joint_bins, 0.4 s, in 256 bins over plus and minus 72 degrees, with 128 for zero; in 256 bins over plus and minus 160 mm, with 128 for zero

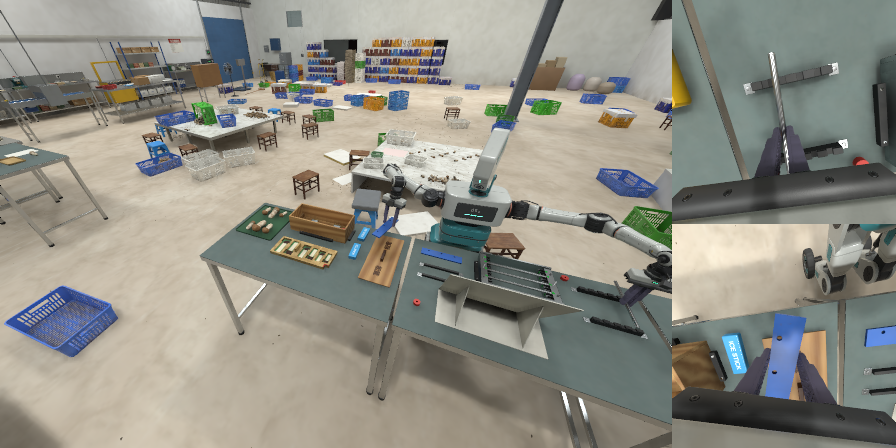R joints 63 122 -37 131 -65 95 -140, 236 -450 123, 14 -6 -99, 38 93 0, 49. L joints 120 67 -115 54 -83 99 -23, 458 611 78, 0 1 -100, -16 -99 -1, 11. Torso joints 259. Base. Camera 1477 -373 1007, -76 -25 -59, -31 95 -1

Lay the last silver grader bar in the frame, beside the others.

128 128 128 128 128 128 128 77 142 142 131 178 129 139 130 0 128 128 128 128
